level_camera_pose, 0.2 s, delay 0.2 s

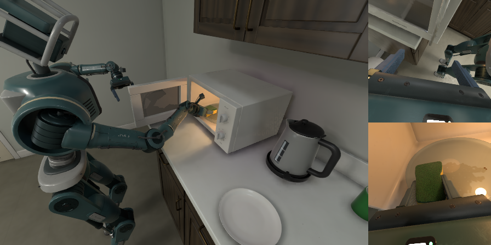R 148 508 904, 67 43 60, 67 0 -74, 52. L -351 427 938, 47 71 -52, -75 0 -67, 110. Camera 1494, 0 55 83, 100 0 0
R537627476567543560567500426052 L412607485547571448425500433110

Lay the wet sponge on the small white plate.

R522624465567543561567501426050 L412607484547571448425500433110
